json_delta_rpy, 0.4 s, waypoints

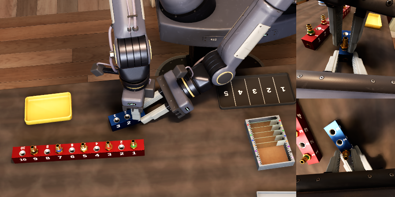R 440 -319 48, 0 -1 -100, -98 20 0, 25. L 431 -305 19, 24 -88 -41, -96 -26 0, 30. Camera 1127 -317 1074, -57 2 -82, 9 100 -3

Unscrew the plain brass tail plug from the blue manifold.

{"right": {"position": {"x": -0.5, "y": -0.9, "z": -0.1}, "rotation": {"roll": 0.2, "pitch": 0.1, "yaw": -3.2}, "grip": 0.00}, "left": {"position": {"x": 0.0, "y": 0.1, "z": 0.0}, "rotation": {"roll": 0.1, "pitch": 0.0, "yaw": 0.0}, "grip": 0.00}}
